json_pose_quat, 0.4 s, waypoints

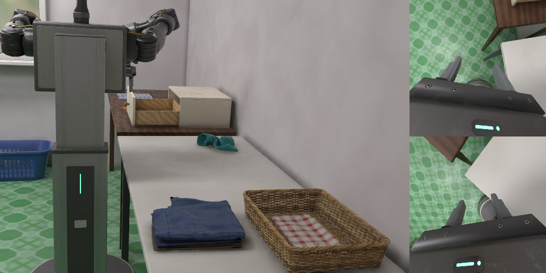R 505 -210 281, 13 -5 -99, -56 -83 -3, 59. L 488 26 260, 49 -20 -85, -37 -93 0, 71. Base. Camera -1975 -48 666, 94 -23 -24, -22 -97 6
{"right": {"position": [0.505, -0.210, 0.281], "rotation": [0.007, 0.953, -0.295, 0.069], "gripper": 0.059}, "left": {"position": [0.488, 0.026, 0.260], "rotation": [0.053, 0.944, -0.182, 0.272], "gripper": 0.071}, "base": [0.000, 0.000, 0.000]}

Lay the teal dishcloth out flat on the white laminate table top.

{"right": {"position": [0.504, -0.210, 0.281]}, "left": {"position": [0.487, 0.026, 0.261]}, "base": [0.070, 0.000, 0.000]}
